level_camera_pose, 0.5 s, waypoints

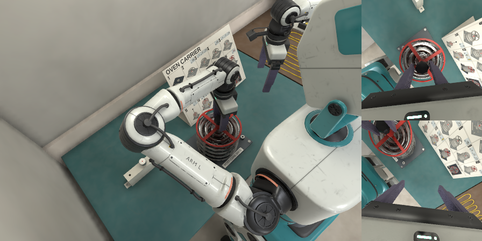R 265 633 603, 0 100 0, 5 0 100, 116. L 88 704 454, 0 100 0, -29 0 96, 52. Base. Camera 895, -7 83 55, 100 8 0
R566658401500600500505500600116 L522676364500600500471500596052 B500500500

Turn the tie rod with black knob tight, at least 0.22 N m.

L522676364500600500493500600004
